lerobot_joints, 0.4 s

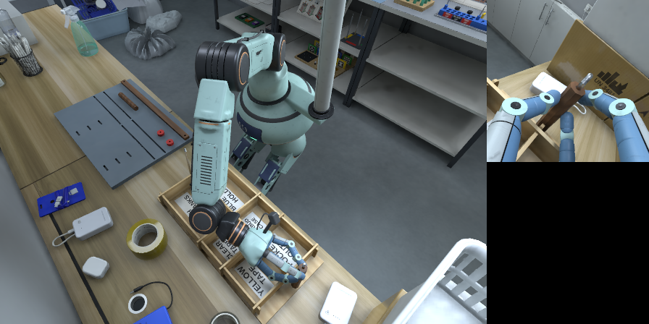R joints -32 51 86 87 67 -58, 358 530 116, -34 91 -26, 93 36 5, 24, tips 0 -19 148, 17 12 147, -19 10 146. Torso joints 199. Base. Camera 605 620 810, -41 -47 -78, -75 66 0
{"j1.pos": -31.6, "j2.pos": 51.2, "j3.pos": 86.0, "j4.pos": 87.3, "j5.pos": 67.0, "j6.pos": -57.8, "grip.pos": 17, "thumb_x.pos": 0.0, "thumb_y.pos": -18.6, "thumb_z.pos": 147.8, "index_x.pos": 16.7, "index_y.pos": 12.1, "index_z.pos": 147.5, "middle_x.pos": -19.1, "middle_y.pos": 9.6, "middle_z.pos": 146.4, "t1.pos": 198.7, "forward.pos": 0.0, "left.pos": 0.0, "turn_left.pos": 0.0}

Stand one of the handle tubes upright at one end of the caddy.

{"j1.pos": -31.6, "j2.pos": 51.1, "j3.pos": 85.9, "j4.pos": 87.2, "j5.pos": 66.8, "j6.pos": -57.6, "grip.pos": 17, "thumb_x.pos": 0.0, "thumb_y.pos": -19.6, "thumb_z.pos": 147.7, "index_x.pos": 17.5, "index_y.pos": 12.3, "index_z.pos": 147.4, "middle_x.pos": -19.9, "middle_y.pos": 9.8, "middle_z.pos": 146.3, "t1.pos": 198.7, "forward.pos": 0.0, "left.pos": 0.0, "turn_left.pos": 0.0}
